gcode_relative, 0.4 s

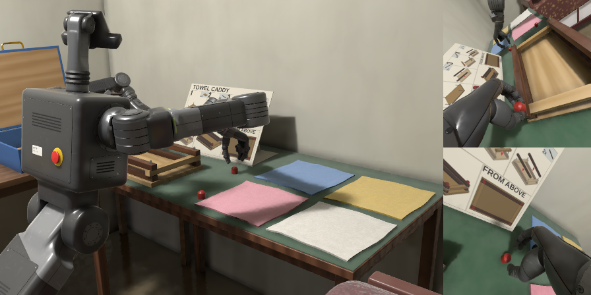R 593 -115 818, 0 0 -100, 97 -26 0, 39, tips 15 20 124, 24 74 125, 7 74 125, -10 40 66, -21 39 59. L 556 348 857, 0 0 -100, -17 99 0, 13, tips 15 -32 124, 25 -61 125, 6 -60 125, -10 -43 56, -22 -42 51. Base. Camera -674 -1133 1349, 73 62 -29, 64 -77 -3

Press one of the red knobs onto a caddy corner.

T1 G91 G1 X0.0 Y0.0 Z0.0 A0.0 B0.0 C0.0 S39.6
T2 G91 G1 X1.4 Y-1.0 Z1.1 A0.0 B0.0 C0.0 S0.0
